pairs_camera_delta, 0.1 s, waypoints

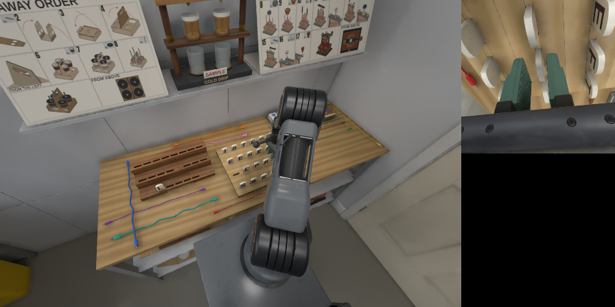R 211 0 916, -1 62 79, -40 -72 57, 21. Base. Camera 804, 0 -62 -79

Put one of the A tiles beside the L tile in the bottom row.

position x=+25 y=-4 z=+7 rotation rx=-0.1 ry=+0.0 rz=-0.5 | base forward=+0 left=+0 turn_left=+0.0
